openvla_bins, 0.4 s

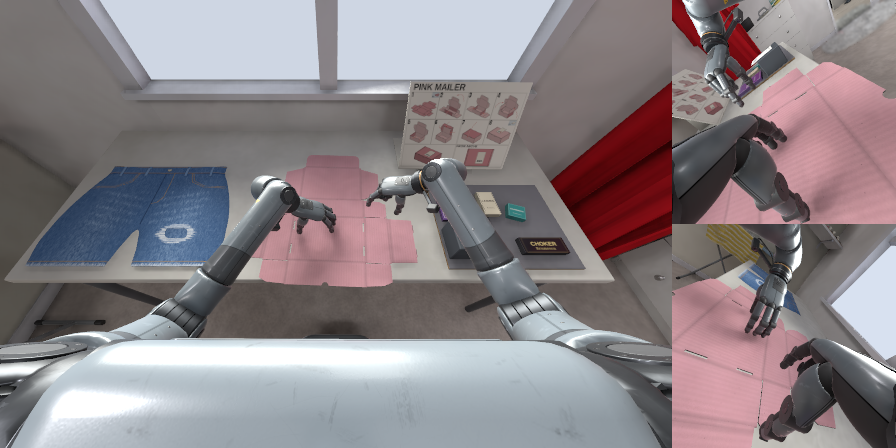R 154 -59 730, -13 48 87, -93 -37 7, 53, tips 17 -1 124, 28 93 125, 6 44 75, -13 40 67. L -67 16 742, 1 53 85, -99 13 -7, 88, tips 17 6 123, 28 -99 125, 6 -99 125, -17 -99 121. Base. Camera 666, 0 -52 -85

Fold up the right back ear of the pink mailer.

132 122 140 128 124 119 118 128 130 126 128 124 124 128 128 128 128 128 128 128 128 128 128 128 128 233 128 128 128 128 128 128 128 128 128 128 128 128 128 128 128
